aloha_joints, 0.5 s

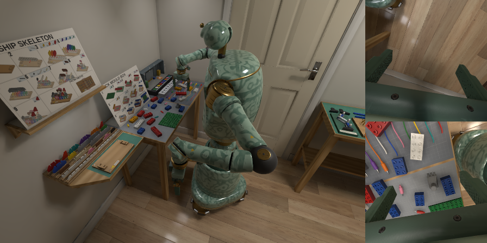R joints 69 78 -67 134 115 -108 17, 356 -320 145, 1 0 -100, -96 29 -1, 110. L joints -62 54 56 135 101 -102 44, 215 470 84, 0 0 -100, 0 100 0, 110. Torso joints 280. Base. Camera 121 941 792, 14 -78 -61, -98 -18 0
[-1.078, 0.945, 0.970, 2.350, 1.755, -1.772, 0.776, 1.00, 1.211, 1.354, -1.172, 2.343, 2.008, -1.891, 0.297, 1.00, 0.280, 0.000, 0.000, 0.000]

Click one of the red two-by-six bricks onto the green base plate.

[-1.078, 0.945, 0.970, 2.349, 1.755, -1.771, 0.776, 1.00, 1.197, 1.443, -1.158, 2.237, 2.008, -1.824, 0.385, 0.69, 0.280, 0.000, 0.000, 0.000]
